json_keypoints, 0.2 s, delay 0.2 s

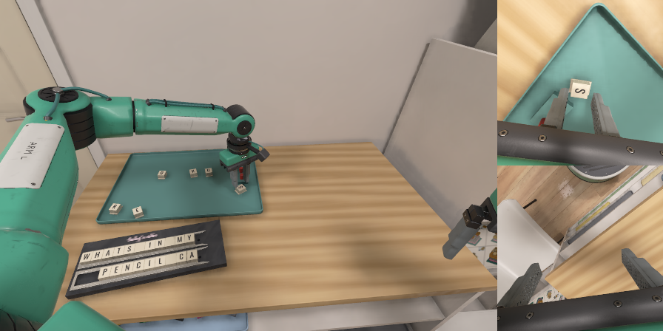R 454 -212 231, 0 0 -100, 0 100 0, 110. L 644 303 50, 0 0 -100, -87 50 0, 32. Base. Head 25 38. Camera 134 37 556, 72 33 -61, 42 -91 0
{"right": {"points": [454.3, -211.7, 350.7, 454.1, -276.7, 230.7, 454.1, -146.7, 230.7]}, "left": {"points": [644.3, 303.8, 170.1, 622.0, 316.2, 50.0, 666.9, 290.6, 50.1]}, "base": [0.0, 0.0, 0.000], "head": [0.435, 0.655]}

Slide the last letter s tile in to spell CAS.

{"right": {"points": [454.2, -211.8, 350.6, 454.0, -276.7, 230.5, 454.1, -146.7, 230.6]}, "left": {"points": [644.9, 304.4, 145.9, 622.7, 316.9, 25.8, 667.7, 291.3, 26.0]}, "head": [0.433, 0.655]}
